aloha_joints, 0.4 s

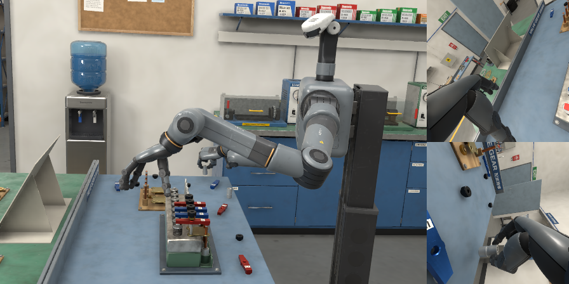R joints -13 13 -3 105 -33 -45 7, 513 -423 68, 20 -64 -74, 98 8 19, 7, tips 16 29 123, 25 61 125, 6 44 70, -13 40 62. L joints 2 66 16 101 67 -72 -14, 542 540 269, 5 16 -99, -96 26 -1, 96, tips 17 13 122, 29 -106 123, 6 -107 125, -18 -107 121. Torso joints 768. Base. Camera 222 1826 719, 11 -97 -23, -99 -13 5
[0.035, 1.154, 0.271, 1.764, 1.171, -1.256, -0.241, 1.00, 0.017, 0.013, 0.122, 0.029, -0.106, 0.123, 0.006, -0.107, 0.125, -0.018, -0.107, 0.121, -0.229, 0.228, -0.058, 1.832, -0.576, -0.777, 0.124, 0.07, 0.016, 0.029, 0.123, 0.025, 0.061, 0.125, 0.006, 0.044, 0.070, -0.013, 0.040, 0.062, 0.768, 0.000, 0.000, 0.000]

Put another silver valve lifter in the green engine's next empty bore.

[0.035, 1.154, 0.271, 1.764, 1.171, -1.257, -0.241, 1.00, 0.017, 0.013, 0.122, 0.029, -0.106, 0.123, 0.006, -0.107, 0.125, -0.018, -0.107, 0.121, -0.326, 0.289, -0.193, 2.028, -0.471, -0.772, -0.008, 0.00, 0.019, 0.039, 0.121, 0.024, 0.051, 0.122, 0.006, 0.044, 0.066, -0.013, 0.041, 0.058, 0.768, 0.000, 0.000, 0.000]
